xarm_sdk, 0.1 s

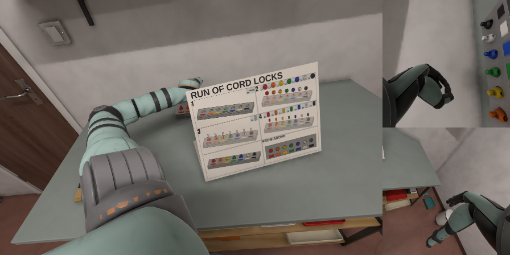R 429 -185 278, -1 0 -100, 100 0 -1, 81, tips 13 -10 103, 18 89 104, 3 90 105. L 395 720 111, -2 73 -68, -87 -34 -34, 0, tips 14 -33 91, 16 -43 92, 5 -37 63. Base. Head 62 39. Camera 107 77 516, 26 68 -68, 88 -46 -13
right.set_servo_cartesian([428.7, -184.7, 277.8, -179.5, 0.3, 89.9])
right.set_gripper_position(850)
right.move_thumb(12.6, -10.4, 103.3)
right.move_index(17.8, 89.0, 104.3)
right.move_middle(3.4, 89.6, 105.3)
left.set_servo_cartesian([394.6, 720.0, 110.8, -153.4, 40.2, -50.6])
left.set_gripper_position(0)
left.move_thumb(14.3, -33.4, 90.8)
left.move_index(15.9, -43.3, 91.6)
left.move_middle(5.3, -36.5, 62.7)
base.move(0.0, 0.0, 0.0)
head.move(62.5, 39.4)

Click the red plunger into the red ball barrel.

right.set_servo_cartesian([428.7, -184.8, 277.8, -179.5, 0.2, 89.9])
right.move_thumb(12.6, -10.3, 103.3)
left.set_servo_cartesian([377.8, 722.1, 102.4, -159.1, 33.2, -53.6])
left.move_thumb(15.3, -35.4, 89.8)
left.move_index(16.9, -40.3, 90.6)
left.move_middle(5.3, -36.5, 60.7)
base.move(-0.1, 0.2, 0.0)
head.move(62.4, 39.4)
